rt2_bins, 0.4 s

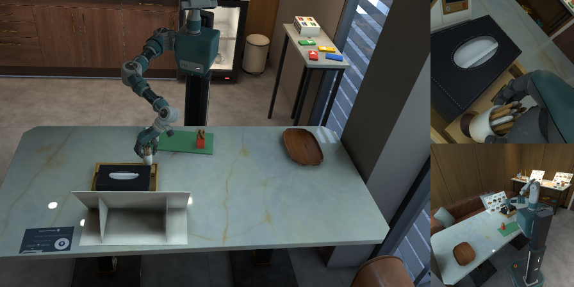R 653 9 875, 0 0 -100, 60 -80 0, 37, tips 16 19 124, 24 71 126, 7 71 125, -10 43 56, -22 42 51. Base. Camera 1864 602 2065, -75 -17 -64, -30 95 9

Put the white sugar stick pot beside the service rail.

0 135 127 117 128 128 112 197 128 128 128 128 128 128 128 128 128 128 128 128 128 128 128 128 128 128
